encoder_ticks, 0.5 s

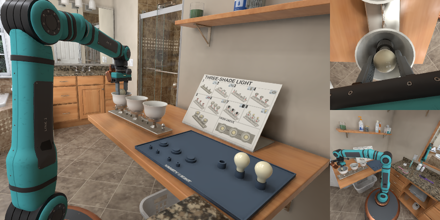R joints -61 2 100 0 77 -67, 362 533 934, 0 0 -100, -80 -61 0, 43. Base. Camera 299 -630 1156, 26 93 -26, 96 -26 5
1359,2069,3191,2048,2930,1289,43,0,0,2048

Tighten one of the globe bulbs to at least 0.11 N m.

1359,2069,3192,2047,2930,2068,38,0,0,2048
